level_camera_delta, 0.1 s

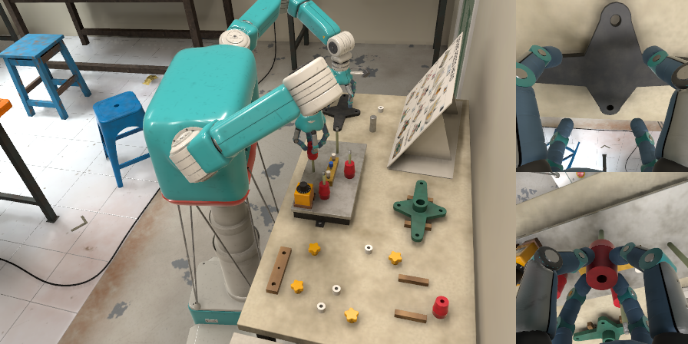R 53 840 1053, 0 100 1, 99 0 16, 25, tips 0 -19 123, 18 0 123, 0 20 123, -20 0 122. L 184 927 1419, -1 100 0, 51 1 -86, 95, tips 0 54 123, 54 0 123, 0 -54 123, -54 0 123. Base. Camera 983, -8 66 75, 99 13 0

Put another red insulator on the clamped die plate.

R499532500500500500485t500512494i483500491m499481491r517500492 L500500500500500500501t500500500i500500500m500500500r500500500
